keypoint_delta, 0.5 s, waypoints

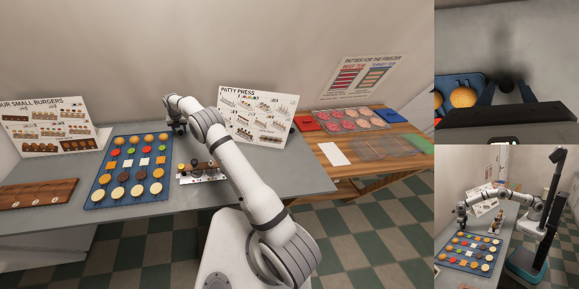R -230 658 626, 0 100 0, 99 0 13, 52. Base. Head 15 52. Camera 684, 0 78 62, 100 0 0

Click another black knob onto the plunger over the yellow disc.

R499500499529499505474499497 B500500500
